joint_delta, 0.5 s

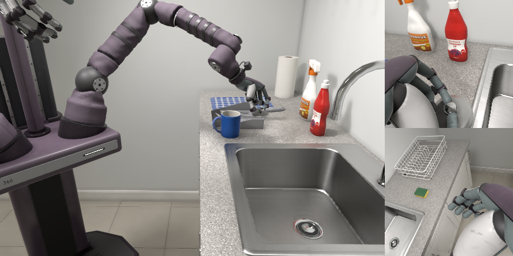R joints -34 -11 12 111 -31 57 111, 460 -16 1386, 22 72 -66, 75 -56 -36, 114, tips 15 -24 137, 21 109 141, 4 109 141, -13 110 136, -28 111 118. L joints 93 24 64 97 93 -37 -73, 516 628 1036, 45 -4 -89, -8 -100 0, 5, tips 16 -26 122, 17 -56 122, 7 -37 66, -9 -36 58, -23 -35 52. Torso joints 575. Camera 1041 -229 1383, -67 63 -39, 69 72 -1

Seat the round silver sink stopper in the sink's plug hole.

L295643457392425443446495t500492497i501508496m500501500r500501500l500500501
